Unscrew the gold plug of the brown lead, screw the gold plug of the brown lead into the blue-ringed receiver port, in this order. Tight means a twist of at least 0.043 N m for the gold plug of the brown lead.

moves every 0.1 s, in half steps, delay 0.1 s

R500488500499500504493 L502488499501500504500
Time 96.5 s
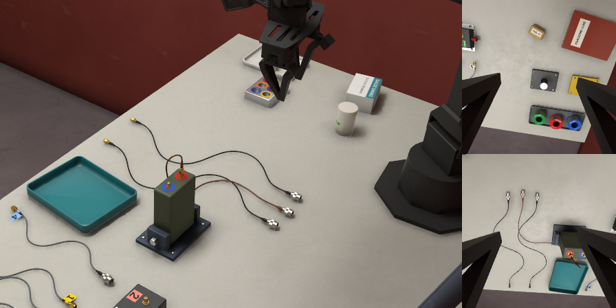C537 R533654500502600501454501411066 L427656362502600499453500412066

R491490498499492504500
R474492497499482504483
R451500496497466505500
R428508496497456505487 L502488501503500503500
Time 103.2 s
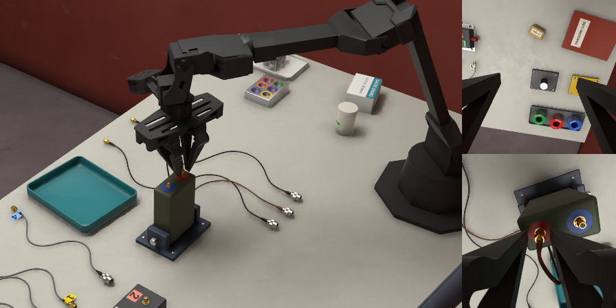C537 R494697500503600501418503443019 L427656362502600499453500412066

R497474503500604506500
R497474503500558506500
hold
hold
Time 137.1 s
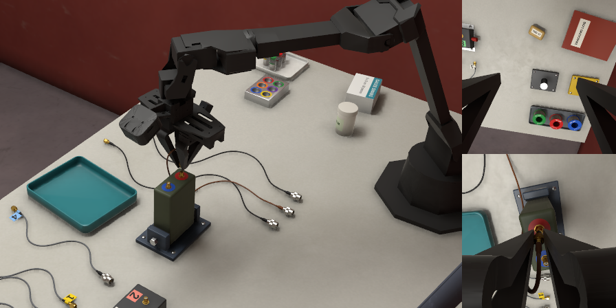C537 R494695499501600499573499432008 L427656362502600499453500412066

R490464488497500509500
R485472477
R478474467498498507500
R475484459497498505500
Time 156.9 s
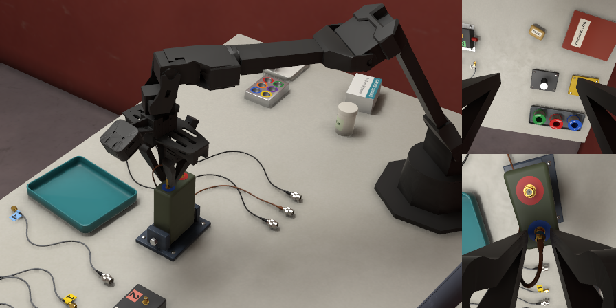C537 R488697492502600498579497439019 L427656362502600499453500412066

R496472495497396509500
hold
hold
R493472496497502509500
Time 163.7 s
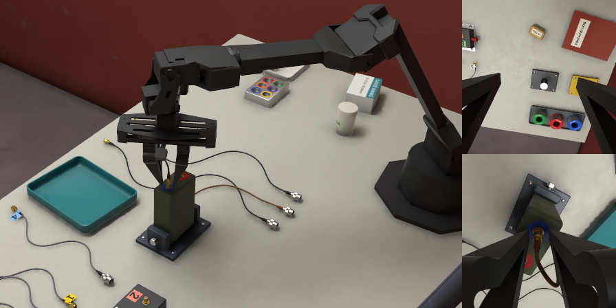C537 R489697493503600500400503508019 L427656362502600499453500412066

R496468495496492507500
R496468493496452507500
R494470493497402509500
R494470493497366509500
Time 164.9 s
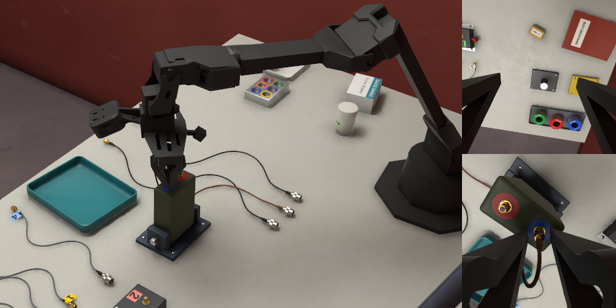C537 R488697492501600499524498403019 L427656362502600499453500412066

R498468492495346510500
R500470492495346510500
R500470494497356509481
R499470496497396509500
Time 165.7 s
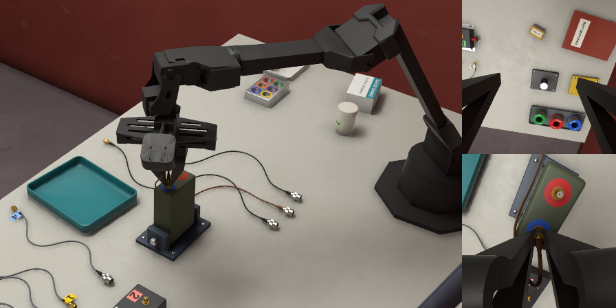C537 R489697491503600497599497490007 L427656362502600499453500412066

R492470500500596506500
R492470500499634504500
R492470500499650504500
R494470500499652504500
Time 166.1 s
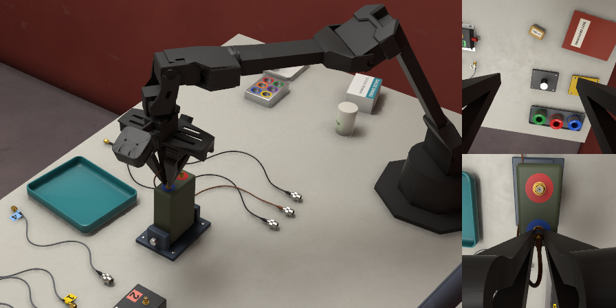C537 R488697491502600498580497441007 L427656362502600499453500412066

R494470500499652504500
R496470499499652504500
R497470497499654502500
R497470497499654502500
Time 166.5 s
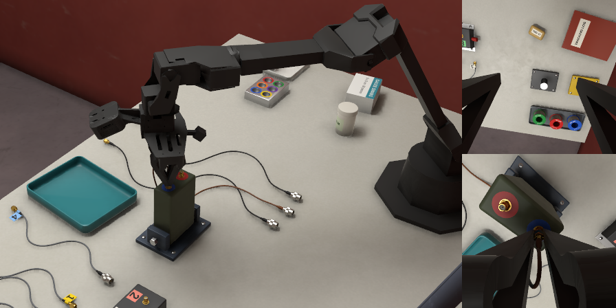C537 R488697492501600499504499400007 L427656362502600499453500412066

R499470496499652502500
R498470494499652504500
R498470494499652504500
R500470492499652504500
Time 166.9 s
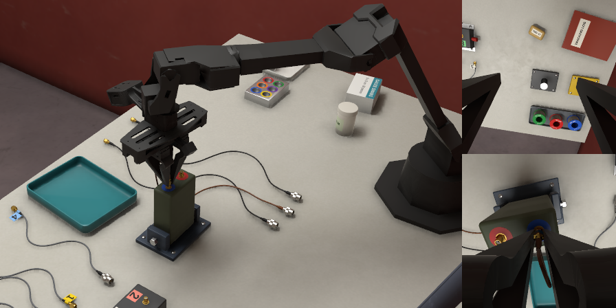C537 R488697493502600500424501435007 L427656362502600499453500412066

R500470492499644504500
R497470490498602507500
R495470491498554507500
hold
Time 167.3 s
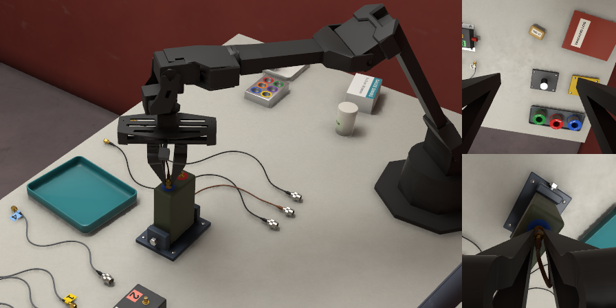C537 R489697493503600500400503504007 L427656362502600499453500412066

hold
R493470490497502509512
hold
hold
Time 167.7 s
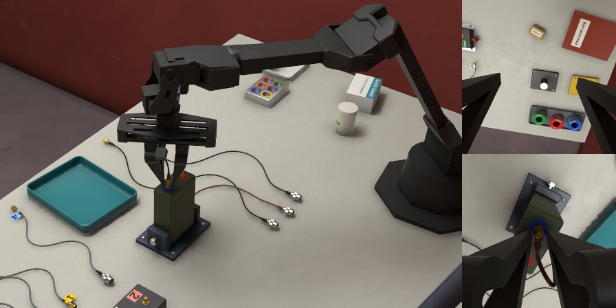C537 R489697493503600500400503509017 L427656362502600499453500412066

hold
R495470491496492507500
R495470491497450509500
R493472492497400509500
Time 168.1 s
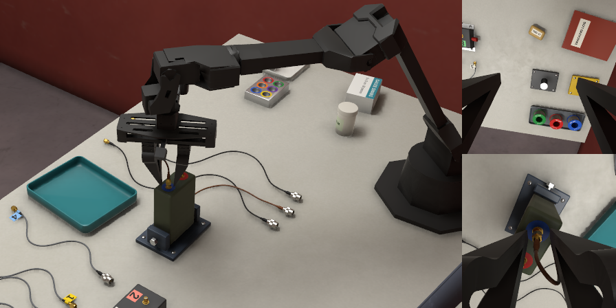C537 R489697493503600500400503507019 L427656362502600499453500412066

R493472492497364509500
R493470492497350509500
R493472492497346509500
R493472490495346512500
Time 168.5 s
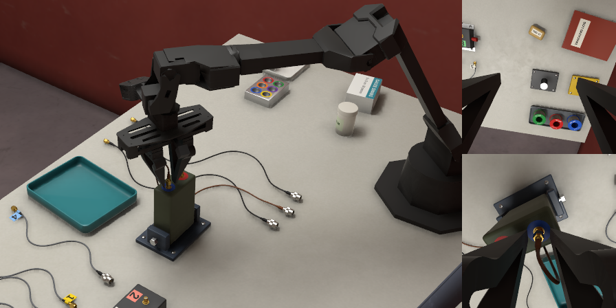C537 R489697493502600500423502437019 L427656362502600499453500412066

R495472489495346512500
R497472488495346510500
R499470490497346509500
R502470491497346509500
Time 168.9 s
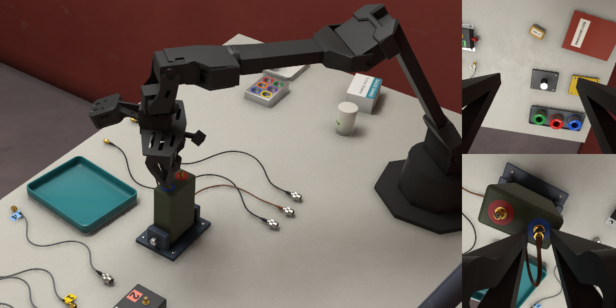C537 R488697492501600499490499400019 L427656362502600499453500412066

R502470491497346509500
R502470491497346509500
R502470491497346509500
R502470491497354509481
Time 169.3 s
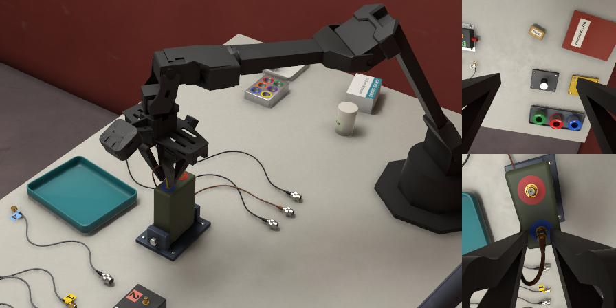C537 R488697492501600498579498438019 L427656362502600499453500412066

R500470492496394507500
hold
R494470500
R494470500498502507500
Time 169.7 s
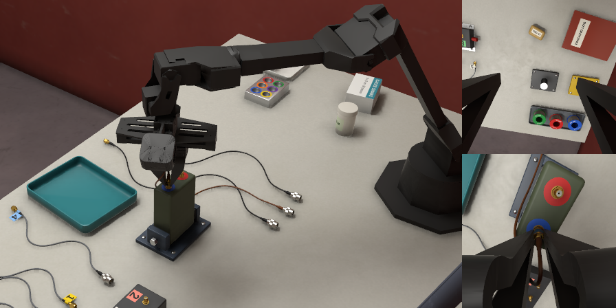C537 R489697491503600498599497490008 L427656362502600499453500412066

R491470498498548507500
R489470499498598507500
R490470501499634504500
R490470501499648504500
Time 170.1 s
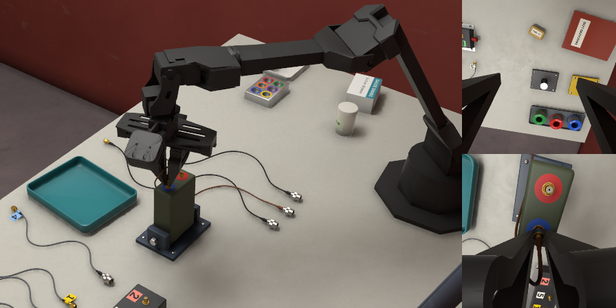C537 R489697491502600498591497459007 L427656362502600499453500412066

R492470500499652504500
R492470502499652504500
R494472502499652502500
R496472499499652502500
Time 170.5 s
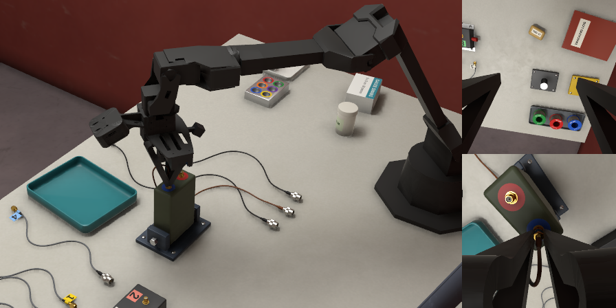C537 R488697492501600498536498407007 L427656362502600499453500412066

R498472499499654502500
R499472498499654502500
R499472496499652504500
R500470494499652504500
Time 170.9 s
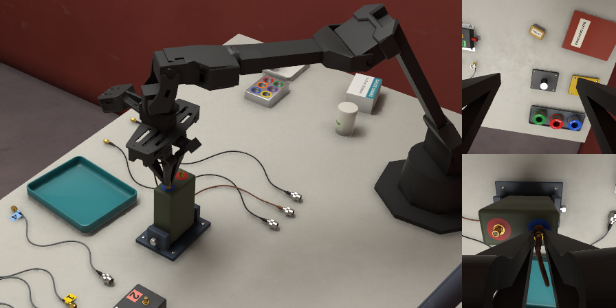C537 R488697493502600499440500420007 L427656362502600499453500412066

R500470494499652504500
R500470492499644504500
R497470490498602507500
R495470489498554507500
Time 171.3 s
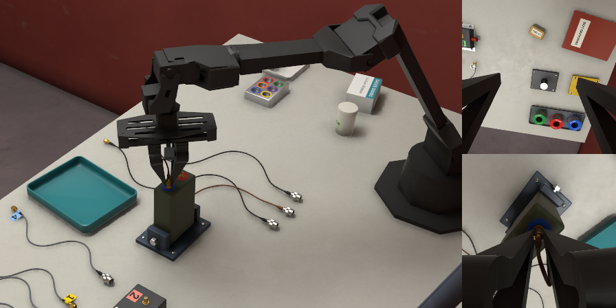C537 R489697493503600500400503494007 L427656362502600499453500412066

hold
R493472490497506509500
hold
hold
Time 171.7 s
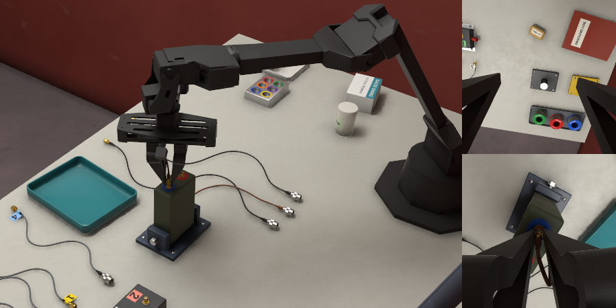C537 R489697493504600500400504508007 L427656362502600499453500412066

R493472490497500509512
hold
hold
hold
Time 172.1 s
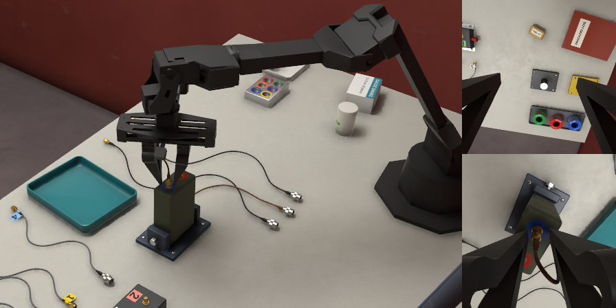C537 R489697493503600500400503509019 L427656362502600499453500412066

R495470491498492507500
R495470491497450509500
R495470491497400509500
R495472491497364509500
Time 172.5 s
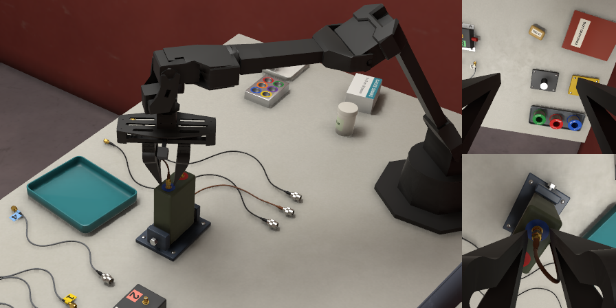C537 R489697493503600500400503495019 L427656362502600499453500412066

R495472491497350509500
R495472489497346509500
R495470489495346510500
R496470487495346510500
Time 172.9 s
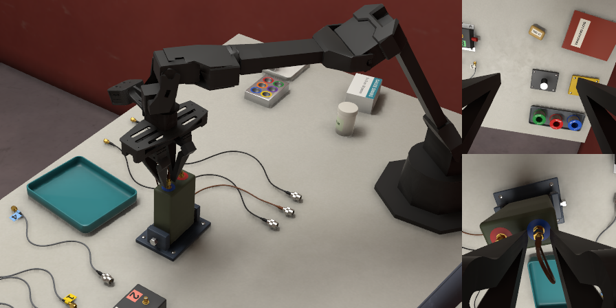C537 R488697493502600500430501428019 L427656362502600499453500412066

R496470487495346510500
R496470487495346512500
R497472488495346512500
R499470488495346512500
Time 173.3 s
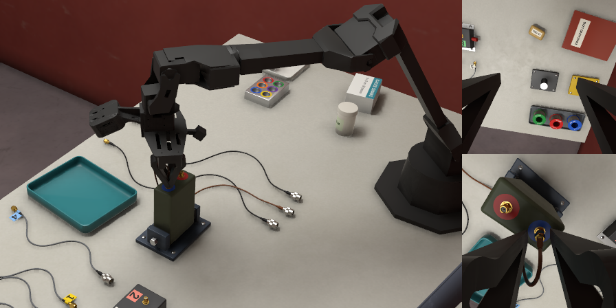C537 R488697492502600498523498403019 L427656362502600499453500412066

R501470489497344509500
R503470491497346509500
R503470491497352509500
R502470491496396507500
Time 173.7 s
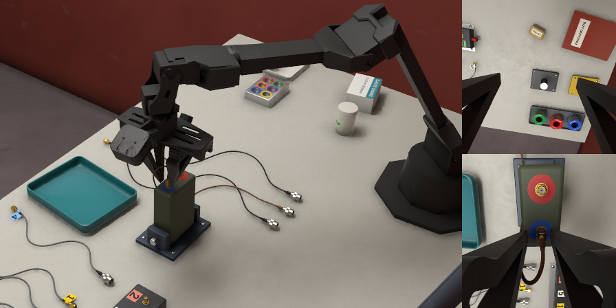C537 R488697492502600498585497448019 L427656362502600499453500412066

R502470491498442507500
hold
hold
hold
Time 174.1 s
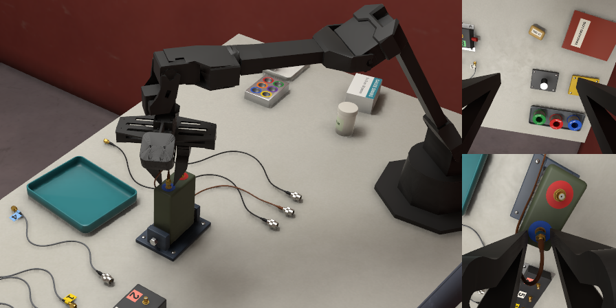C537 R489697491503600498600497490019 L427656362502600499453500412066

hold
R498470494
R500470494497498505481
hold
hold
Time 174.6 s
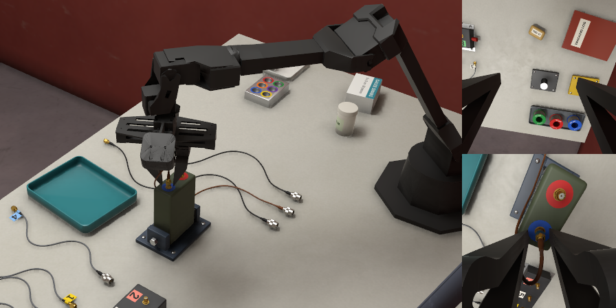C537 R489697491503600498600497491013 L427656362502600499453500412066

R498470494
R498470494496504507500
R496470495498536507500
R496470495497574505500
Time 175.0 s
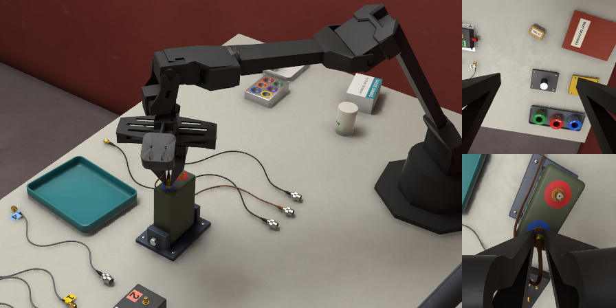C537 R489697491503600498600497491007 L427656362502600499453500412066

R494470495499602504500
R494470495499612504500
R497472497499616504500
R497472497499610504500
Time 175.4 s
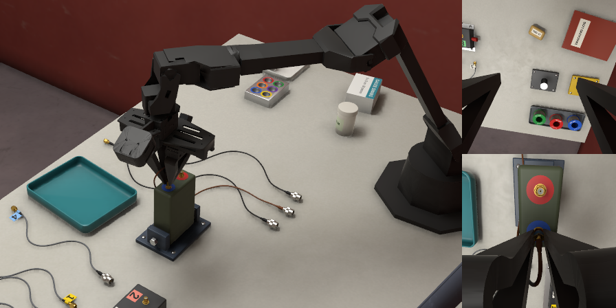C537 R489697492503600498583497444007 L427656362502600499453500412066

R497472497497580505500
R499472496
hold
hold
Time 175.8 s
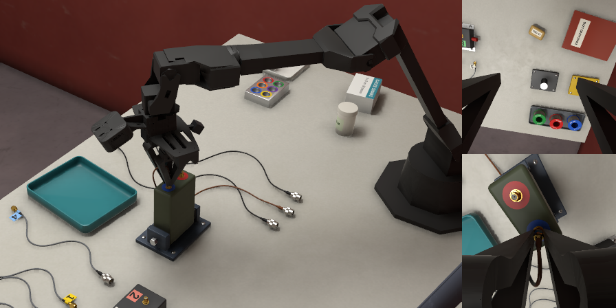C537 R488697492502600498547497412008 L427656362502600499453500412066

R501472496497504505518
hold
hold
R499472496498500507500
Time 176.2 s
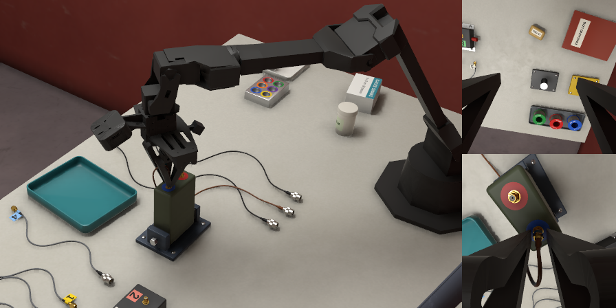C537 R488697492502600498545497411018 L427656362502600499453500412066

hold
hold
R499464496
R499448498
R500430500498500507504
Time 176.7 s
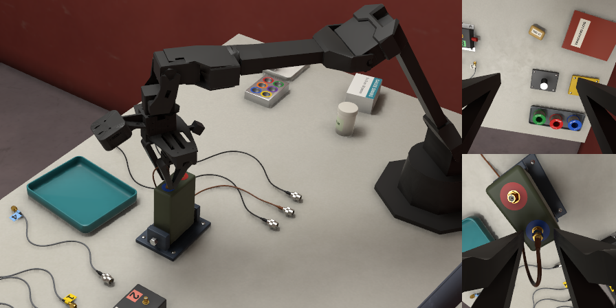C537 R489697492502600498544497410026 L427656362502600499453500412066

R498412499
R498400501498500509506
R499390502
R503392503498500507506
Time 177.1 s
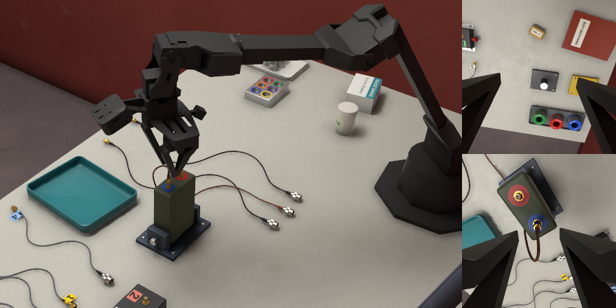C537 R489688492502600498545497411036 L427656362502600499453500412066

R507404504
R511422503497502505503
R511438503
R509454502
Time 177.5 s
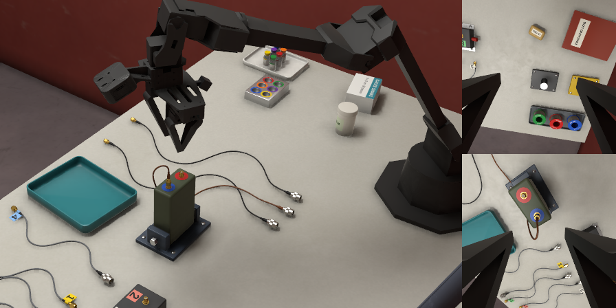C537 R490676492502600498545497411045 L427656362502600499453500412066

R506462500
R502466499498500507500
R502468499
hold
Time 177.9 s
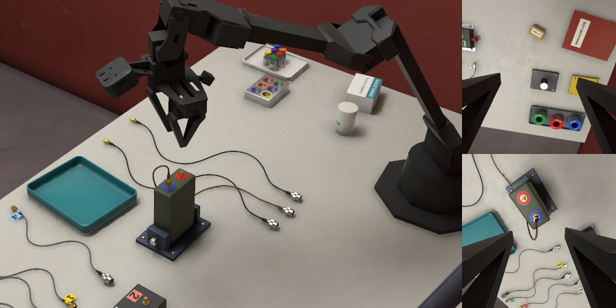C537 R491674492502600498544497410045 L427656362502600499453500412066

hold
hold
hold
hold
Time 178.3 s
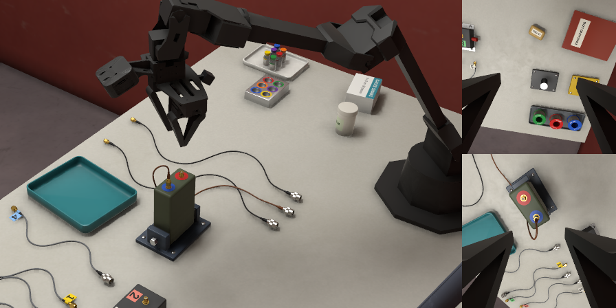C537 R491674492502600498544497410045 L427656362502600499453500412066

hold
hold
hold
hold
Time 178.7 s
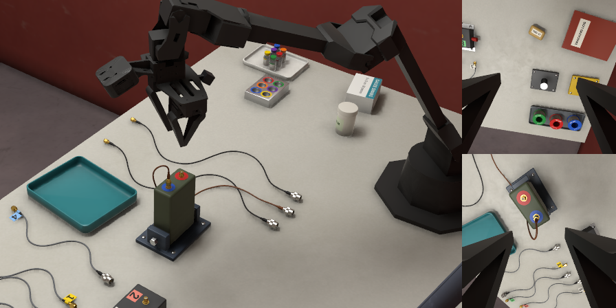C537 R491674492502600498544497410045 L427656362502600499453500412066

done
